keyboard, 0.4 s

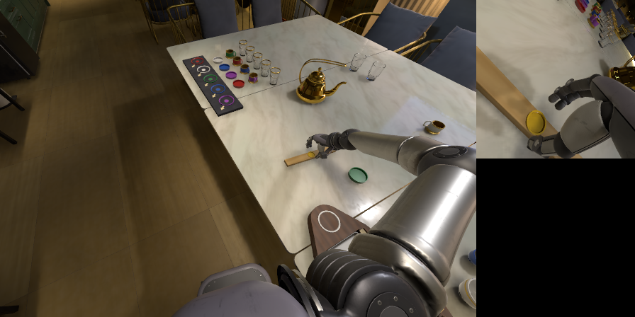R 319 631 481, -1 100 0, -34 0 94, 48, tips 12 9 105, 20 69 105, 5 70 105, -8 34 55. Base. Head -15 55. Camera 674, 0 82 57, 100 0 0

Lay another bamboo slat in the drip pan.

> a1 f23 w2 x1
